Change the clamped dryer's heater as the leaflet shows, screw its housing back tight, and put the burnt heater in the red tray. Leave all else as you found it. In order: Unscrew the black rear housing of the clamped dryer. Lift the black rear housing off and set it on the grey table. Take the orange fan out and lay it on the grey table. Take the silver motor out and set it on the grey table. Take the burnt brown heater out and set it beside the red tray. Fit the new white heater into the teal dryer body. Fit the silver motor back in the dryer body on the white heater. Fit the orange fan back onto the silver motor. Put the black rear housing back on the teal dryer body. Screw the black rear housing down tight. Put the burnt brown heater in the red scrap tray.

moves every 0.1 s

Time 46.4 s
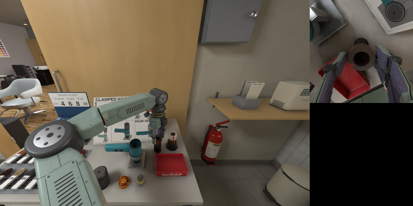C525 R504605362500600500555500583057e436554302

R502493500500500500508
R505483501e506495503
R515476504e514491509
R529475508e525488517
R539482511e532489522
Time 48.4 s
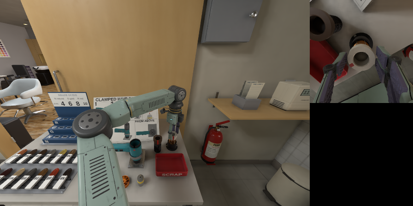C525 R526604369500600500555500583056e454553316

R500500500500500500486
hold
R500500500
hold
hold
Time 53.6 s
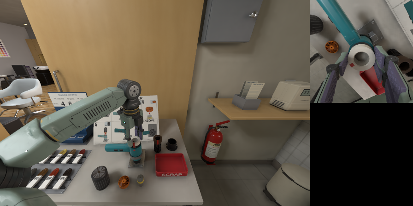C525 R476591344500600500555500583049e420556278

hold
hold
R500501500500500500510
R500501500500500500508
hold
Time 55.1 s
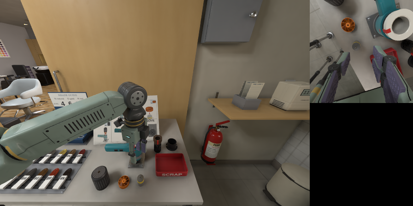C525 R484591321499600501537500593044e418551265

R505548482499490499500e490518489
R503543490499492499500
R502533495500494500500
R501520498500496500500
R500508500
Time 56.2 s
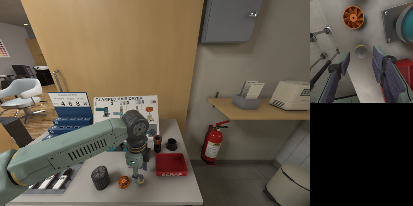C525 R485611317500600500526500597044e414558262

R500522500500500500492
R500518500
R500512500
R500506500
R500502500
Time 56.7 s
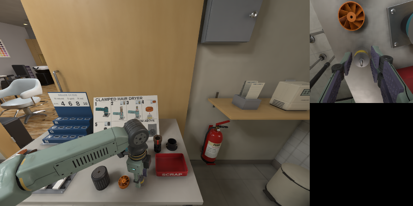C525 R485619317500600500526500597036e413561262

hold
R500500500500500500486
hold
hold
hold
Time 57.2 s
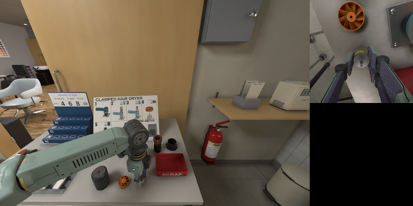C525 R485620317500600500526500597027e413561262

hold
hold
R500500500500500500494
hold
hold
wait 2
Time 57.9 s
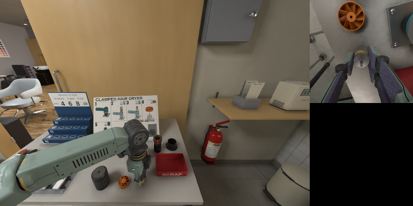C525 R485620317500600500526500597027e413561262

R500488500
R500475500e502493499
R499463502500499500500
R499455504
R498452506500499500500
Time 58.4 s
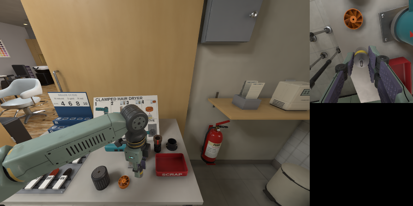C525 R484603318500600500525500597027e415556262

R498450509
R496453515500499500500e509482508
R494455521e510484513
R491462528500499500500
R488469535500499500500
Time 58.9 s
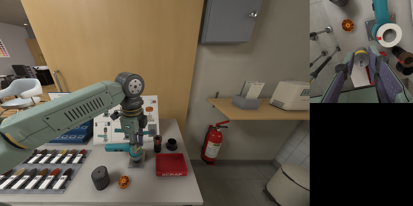C525 R481580329500600500523500597027e420547266

R487483539500499500500
R488497538500499501500
R491507529501499501500
R494510518
R497507508
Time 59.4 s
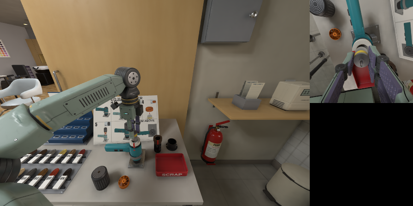C525 R476580343500600500522500598027e424545275

hold
R500501500
hold
R500501500
R500502500
R501504500
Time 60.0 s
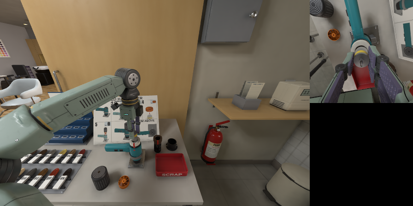C525 R476581344500600500522500598027e423546275

R500505500
R500505500
R500505500
R500506500
R500506500
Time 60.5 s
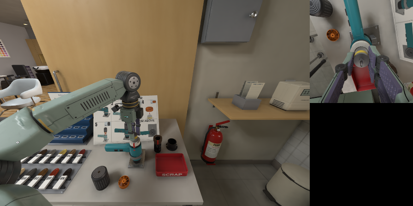C525 R476584344500600500522500598027e423547275

R500505500
R500505500
R500505500
R500505500
R500505500
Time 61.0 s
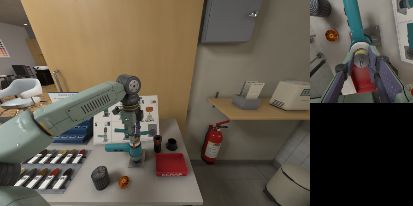C525 R476586344500600500522500598027e422548275

hold
hold
R500501500500500500510
R500501500500500500509
hold
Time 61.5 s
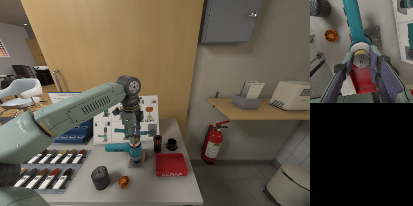C525 R476587344500600500522500598033e422548275

hold
R500498500500500500508e500502502
R500486499e502498502
R499473497
R496462489
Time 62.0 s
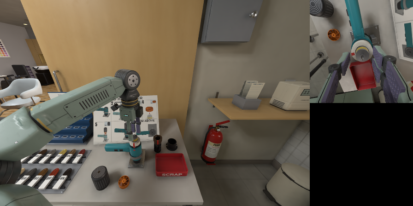C525 R476580343500600500522500598044e423547275

R492461479500500500517
R488474470
R486493464
R486517464499500500500
R488536468
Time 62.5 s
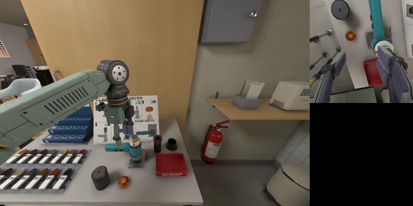C525 R470575327500600501522499598061e419546261

R490548474e481532475
R492552481
R495554487e490521479
R497556491e495510478
R498552494
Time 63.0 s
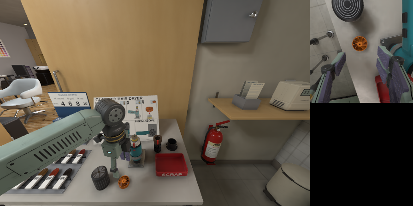C525 R467603318500600500522500598061e413558249

R499549496
R499539498
R500526499
R500513500
hold
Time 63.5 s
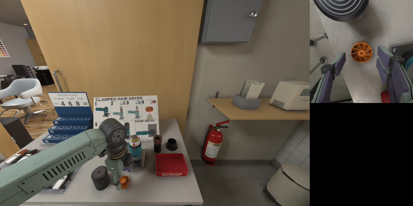C525 R466618318500600500522500598061e411564247

hold
R500500500
R500501500
R500507500
R500514500500500500494
R500515500
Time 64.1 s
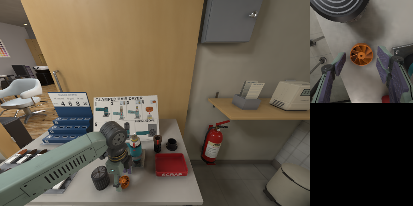C525 R466622318500600500522500598058e410566247

R500512500
R500507500
hold
hold
R500499500500500500486
hold
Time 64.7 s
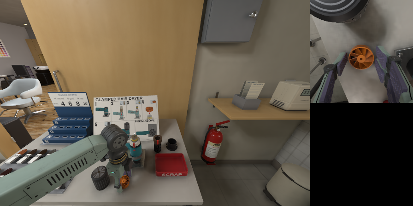C525 R466625318500600500522500598055e410567247

R500500500
hold
hold
hold
R500500500500500500494
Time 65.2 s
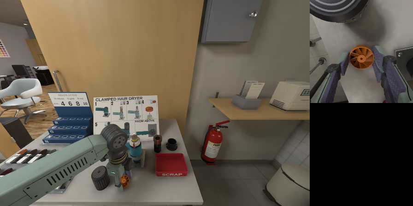C525 R466624318500600500522500598045e410567247

hold
hold
hold
hold
R500486500
R500471501
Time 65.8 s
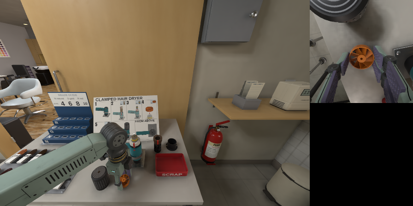C525 R466621318500600500522500598045e410566247

R500456502500499500500e505482502
R501448503e506479504
R502444505e508475507
R504444508499499500500e510473511
R505445512
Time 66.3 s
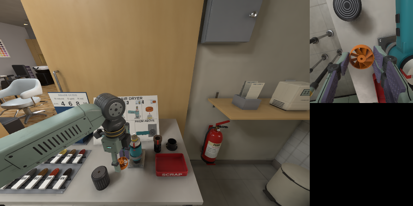C525 R467593320500600500520500598045e414554249

R507445517500499500500
R510449524e516473528
R513457532500499500500e514486543
R515474539e514494549
R516490542500499500500e516495545
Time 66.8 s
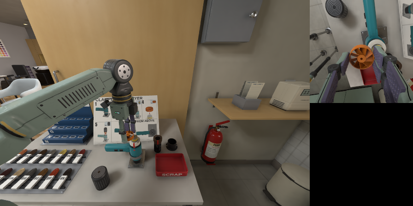C525 R473573336501600499519501598045e421544266

R513504534
R508511521
R503510511
hold
hold
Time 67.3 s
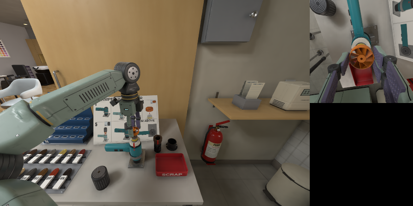C525 R476576344500600500519500598045e425544276

hold
R500502500
R500504499
R500505499
R500505500
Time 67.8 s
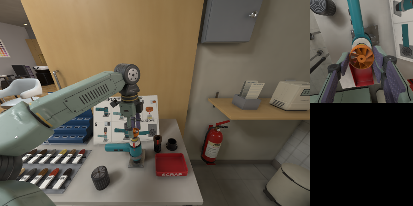C525 R476577343500600500519500598045e424544275

R500506500
R500506500
R500505500
R500505500
R500505500
